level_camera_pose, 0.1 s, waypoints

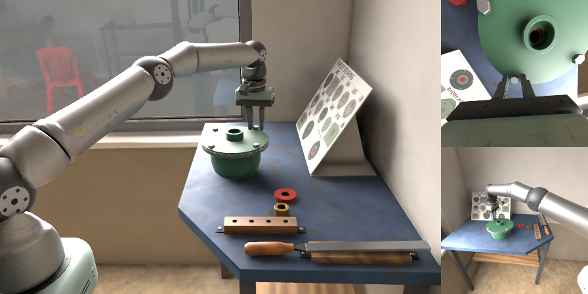R 89 428 1094, 3 100 3, -94 1 33, 26. Camera 553, -2 41 91, 100 5 0
R522607523503600503406501533026

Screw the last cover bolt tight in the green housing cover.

R522607523503600503401503484026
